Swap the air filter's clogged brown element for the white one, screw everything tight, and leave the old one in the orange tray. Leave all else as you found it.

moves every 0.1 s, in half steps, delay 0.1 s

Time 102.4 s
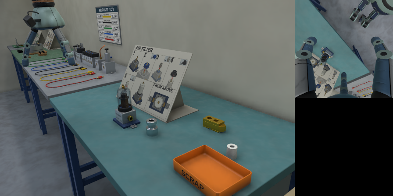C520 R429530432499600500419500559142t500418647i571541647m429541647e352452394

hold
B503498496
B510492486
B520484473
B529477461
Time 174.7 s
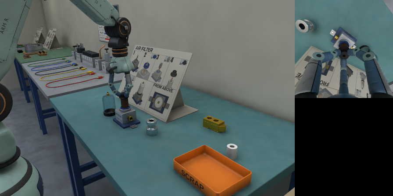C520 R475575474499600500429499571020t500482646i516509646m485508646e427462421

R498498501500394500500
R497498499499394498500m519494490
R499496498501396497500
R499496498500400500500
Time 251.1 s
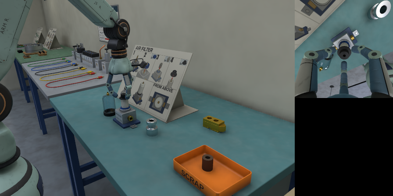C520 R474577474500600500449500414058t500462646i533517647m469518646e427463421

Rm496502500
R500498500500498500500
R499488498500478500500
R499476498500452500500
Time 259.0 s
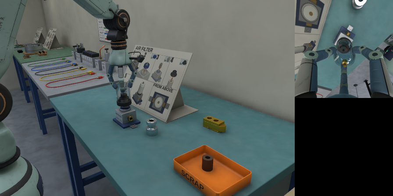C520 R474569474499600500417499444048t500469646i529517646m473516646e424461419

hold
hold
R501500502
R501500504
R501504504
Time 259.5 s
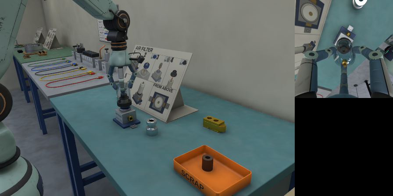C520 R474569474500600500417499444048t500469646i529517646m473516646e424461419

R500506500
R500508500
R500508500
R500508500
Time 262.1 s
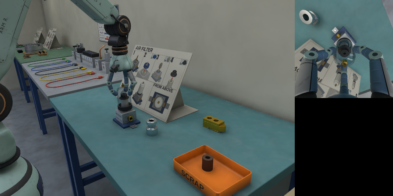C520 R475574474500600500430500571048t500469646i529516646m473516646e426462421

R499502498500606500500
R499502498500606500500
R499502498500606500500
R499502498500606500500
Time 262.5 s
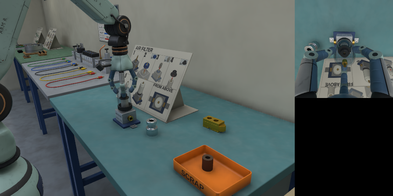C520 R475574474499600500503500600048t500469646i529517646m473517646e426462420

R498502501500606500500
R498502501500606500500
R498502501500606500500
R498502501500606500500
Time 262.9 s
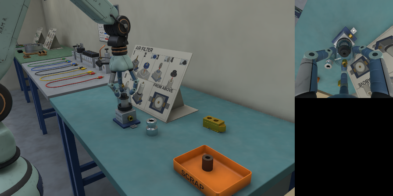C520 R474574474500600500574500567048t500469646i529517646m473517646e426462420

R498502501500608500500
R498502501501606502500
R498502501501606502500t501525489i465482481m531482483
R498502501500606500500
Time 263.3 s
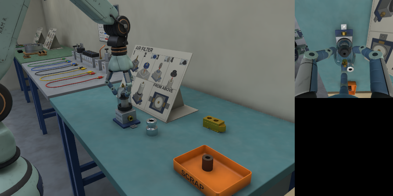C520 R474574474499600500600501502048t500469646i529517646m473517646e426462420

R498502501500606500500
R500502500500606500500
R501502502500606500500
R501502502501606502500
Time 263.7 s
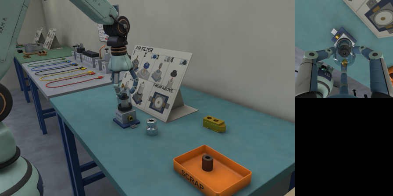C520 R474574474500600500563500422048t500469646i529517646m473516646e426462420

R500502500501606502500
R500502500500606500500
R501502502500606500500
R501502502501600502500
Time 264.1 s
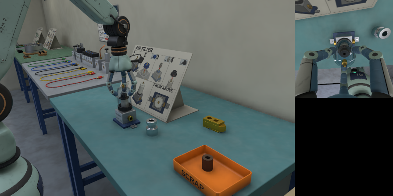C520 R474574475500600500487500401048t500469646i529517646m473516646e426462420

R500502500501562502500
R500502500500522500500
hold
hold
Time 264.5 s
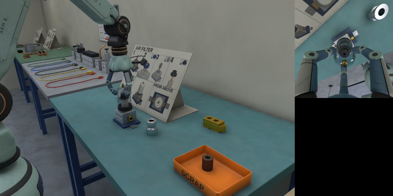C520 R474574475500600500451500413048t500469646i529517646m473516646e426462421

R500502500500496500500t501519493i473485487m525487489
R499500498500492500500t500507498i490495497m509495497
R499500498500482500500t500499500i501500500m499501500
R501500497500468500500t500497500i503501500m498502500
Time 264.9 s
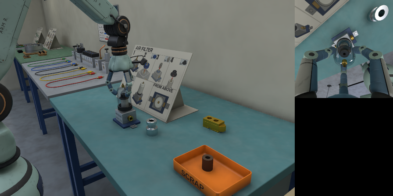C520 R474574474500600500454500411049t500468646i529518646m472516646e426462421

R501500497500438500500t500496500i504502500m497503500
R499500498500408500500t500494500i505503500m495504500
R500500500500396500500t500494500i503502500
R500500500500392500500t500496500m497502500
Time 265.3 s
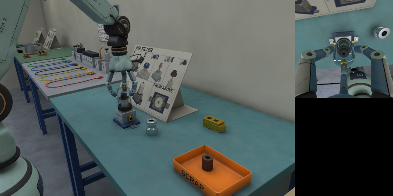C520 R474574474500600500507500400060t500462646i533520646m467519646e426462420

R500500500500392500500t500499500
R500500500500394500500
R500500500500394500500
R500500500500394500500
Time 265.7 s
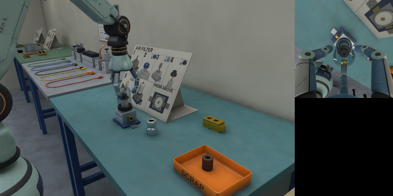C520 R474574474500600500578500437063t500460646i534520646m466520646e426462420

R500500500500394500500
R500500500500394500500
R500500500500392500500
R500500500500394500500
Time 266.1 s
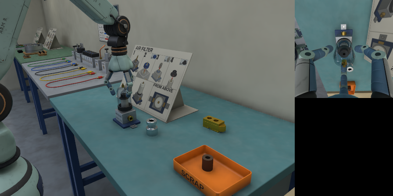C520 R474574474500600500600500503063t500460646i534520646m466520646e426462420

R500500500500394500500
R500500500500394500500
R501500502500392500500
R501500502500392500500
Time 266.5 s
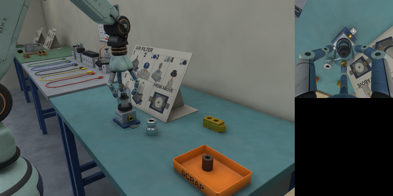C520 R474574474499600500558500581063t500460646i534520646m466520646e426462420

R500500500500392500500
R499500498500392500500
R500500500499394498500
R500500500499394498500
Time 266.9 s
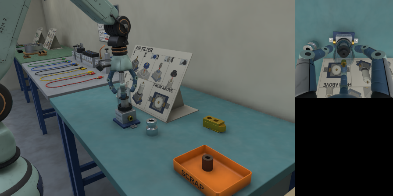C520 R474574474499600500490500600063t500460646i534520646m466520646e426462420

R500500500500394500500
R500500500500392500500
R500500500500392500500
R500500500500392500500
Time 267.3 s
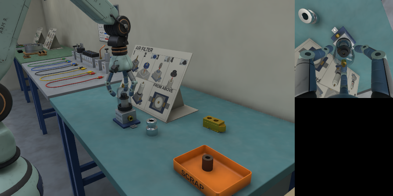C520 R474574474499600500415499553063t500460646i534520646m466520646e426462420

R500500500500394500500
R500500500502394499500
R500500500502394499500
R500500500499400498500
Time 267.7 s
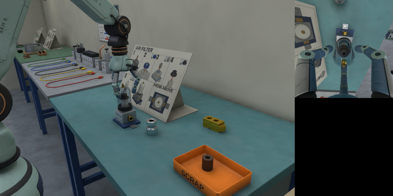C520 R474574474499600500403499474063t500460646i534520646m466520646e426462420

R500500500499438498500
R500500500500480500500
hold
hold
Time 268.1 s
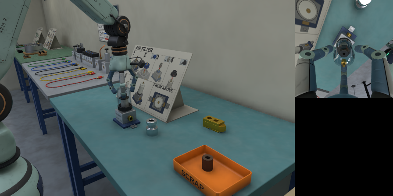C520 R474574474499600500420499440063t500460646i534520646m466520646e426462420

R500500500500504500500t500504500i496497500m504498500
R500500500500508500500
R500500500500516500500t500504500m504498500
R500500500500530500500t500504500i496497500m504498500
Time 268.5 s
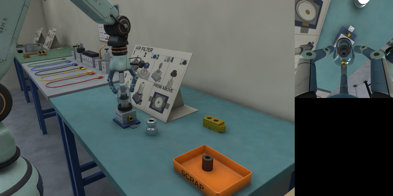C520 R474574474499600500417499444057t500464646i531518646m468519646e426462420

R500500500500562500500t500504500i496498500m504498500
R500500500500592500500t500504500i500501500m504497500
R500500500500604500500t500504499i494497498m505496498
R500502500500606500500t500514496i481490493m518488493
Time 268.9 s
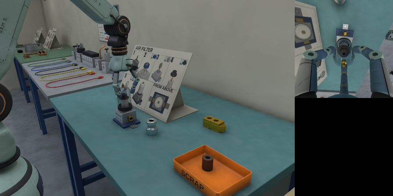C520 R474574474500600500400500494053t500466647i530517647m471518647e426462420

R500502500501608502500t500524490i469483484m529482485
R500500500501608502500t500527488i467481482m532480482
R500500500500608500500
R500500500500606500500
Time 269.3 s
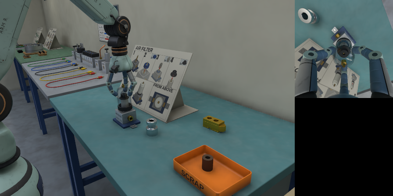C520 R474574474500600500428500569048t500468646i528516646m473517646e426462420

R500500500501606502500
R500500500501606502500t500525489m530480482
R500500500500608500500
R500500500500608500500
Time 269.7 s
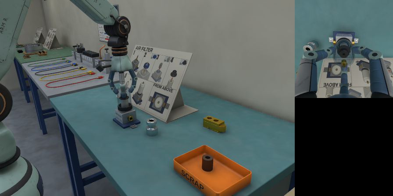C520 R474574474500600500500500600048t500468646i528516646m473517646e426462420

R500500500501608502500
R500500500501606502500
R500500500500606500500
R498500501500608500500
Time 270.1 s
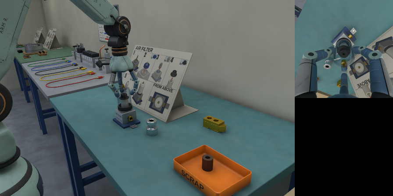C520 R474574474500600500574500568048t500468646i528516646m473517646e426462421

R498498501501608502500
R500500500501608502500
R500500500500606500500
R498498501500606500500
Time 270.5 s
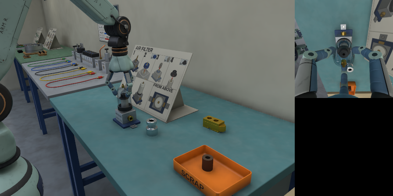C520 R474574474499600500600501492048t500468646i528516646m473517646e426462421

R498500501500606500500i469481483m529479483
R500500500500608500500
R500498500500608500500
R500500500501608502500
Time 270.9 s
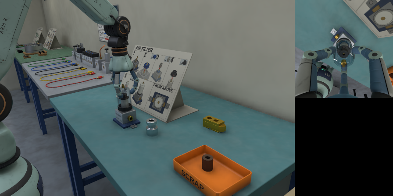C520 R474574474500600500563500422048t500468646i528516646m473517646e426462421

R500500500501608502500
R500498500500606500500
R499500503500606500500
R501500502500600500500
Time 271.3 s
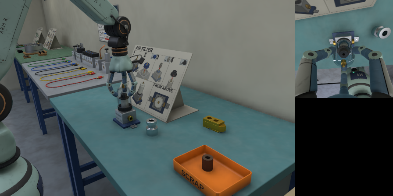C520 R474575474499600500486500401048t500467646i528516646m473517646e426462421

R500498500500562500500
R500498500500522500500
Rt500526489i470480483
hold
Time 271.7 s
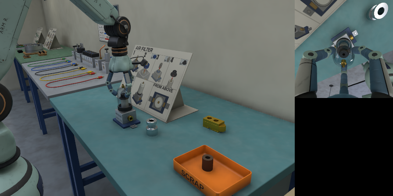C520 R474575474499600500450500413048t500467646i528516646m472517646e426462421

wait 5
R501498502500498500500t500514496i484489494m516489494
R501498502500492500500t500501500i499500500m501500500
R500498500500482500500t500498500i502501500m498501500
R500498500502470499500t500496500i503501500m497502500
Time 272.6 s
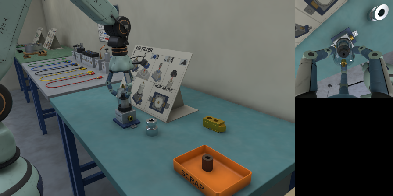C520 R474574474499600500454499411051t500466646i528517646m471517646e426462421

R500500500502438499500
R500500500500408500500
R500500500500396500500i502501500
R500500500500394500500m499500500
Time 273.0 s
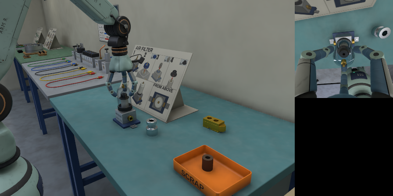C520 R474574474499600500506500400056t500463646i531518646m469519646e426462420

R500500500499394498500t500499500i502501500m498500500
R500500500499392498500
R500500500500394500500
R500500500500394500500
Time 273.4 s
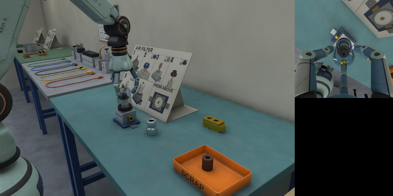C520 R474574474500600500570500428059t500462646i533519646m468519646e426462421

R500500500500394500500
R500500500500392500500
R500500500500394500500
R500500500500394500500
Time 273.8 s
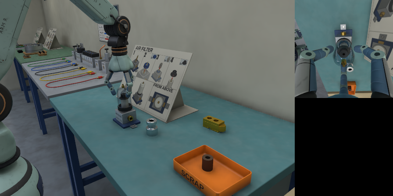C520 R474574474500600500599500512060t500462646i533519646m467519646e426462421

R500500500500394500500
R500500500500394500500
R500500500500392500500
R500500500500394500500
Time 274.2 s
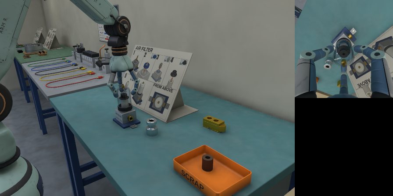C520 R474574474499600500559500580060t500462646i533519646m467519646e426462420

R500500500500394500500
R500500500499394498500
R500500500499392498500
R500500500500394500500
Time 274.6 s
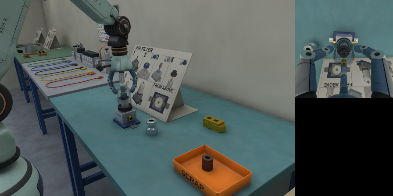C520 R474574474500600500492500600060t500462646i533519646m467519646e426462421

R500500500500392500500
R500500500500394500500
R500500500500394500500
R500500500500394500500
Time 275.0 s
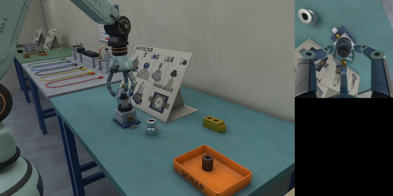C520 R474574474499600500416499554060t500462646i533519646m467519646e426462421

R500500500502394499500
R500500500501394497500
R500500500499394498500
R500500500500400500500
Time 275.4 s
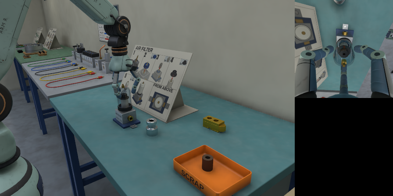C520 R474574474500600500401500486060t500462646i533519646m467519646e426462420

R500500500500438500500
R500500500500478500500
hold
hold
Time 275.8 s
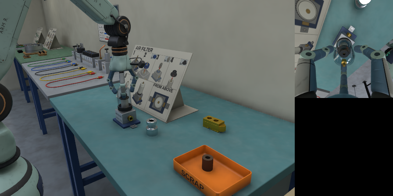C520 R474574474499600500419499441060t500462646i533519646m467519646e426462421

hold
hold
R499502498
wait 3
R500500500500504500500t500504500i496498500m504498500
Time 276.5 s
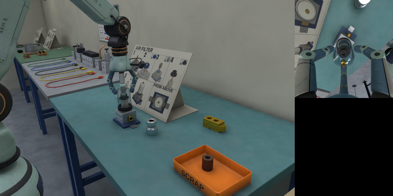C520 R474574474499600500419499441060t500462646i533519646m467519646e426462421

R500500500500508500500
R500500500500516500500i496498500
R500500500500530500500t500499500i496498500m504498500
R500500500500562500500i499499500m499500500
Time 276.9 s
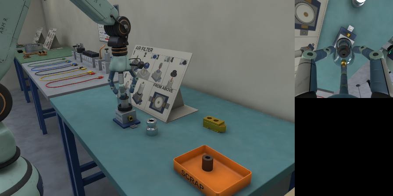C520 R474574474499600500414499450053t500465646i530517647m470518646e426462421

R500500500500592500500t500510498i488493496m511493497
R501500502500604500500t500521494i475487489m524485490
R501500502500606500500t500528489i467482481m533480481
R500500500500606500500t500526489m532480482
